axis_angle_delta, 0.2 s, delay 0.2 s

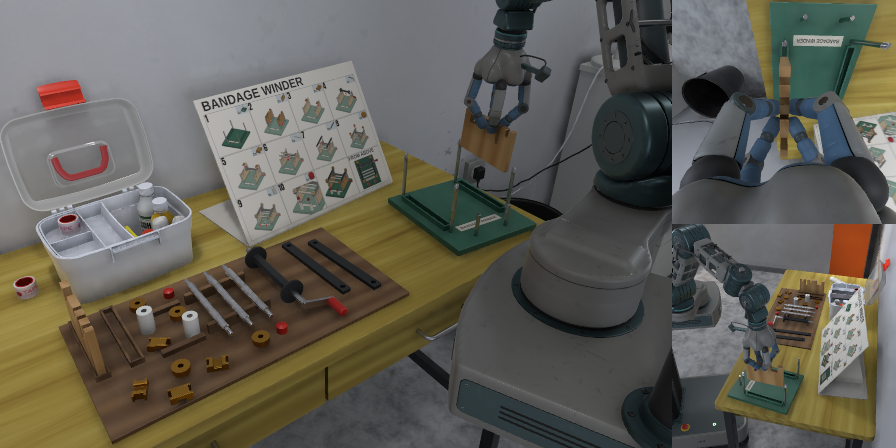R 324 -481 196, 6 -3 -100, 96 28 5, 15, tips 0 -17 156, 18 0 157, 0 18 157, -17 0 156. Base. Camera 32 637 624, 44 -73 -52, -86 -52 0

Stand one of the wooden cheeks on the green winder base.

position: 0.1 0.2 -6.0; rotation: -0.96 -0.25 -0.13 0.4; gripper: 0.0; thumb: 0.0 1.7 -0.9; index: -2.8 0.0 -1.8; middle: 0.2 -2.8 -1.7; ring: 2.5 0.0 -1.6
base: 0.0 0.0 0.0
